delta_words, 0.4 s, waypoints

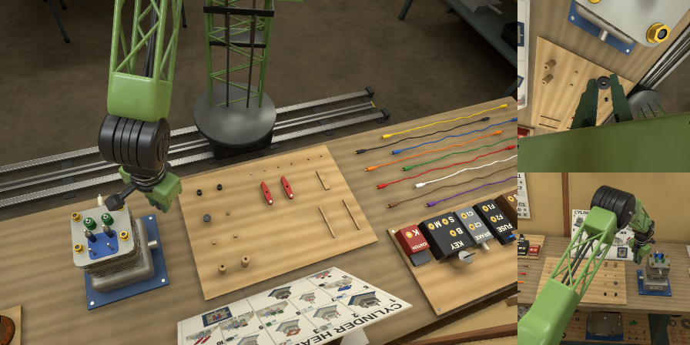R -160 683 326, 0 100 0, -88 0 47, 21. Base. Camera 864, 8 85 53, 100 -9 0

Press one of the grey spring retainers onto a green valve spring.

R left 74 up 57 near 33 tipaway 0 close 20 B500500500
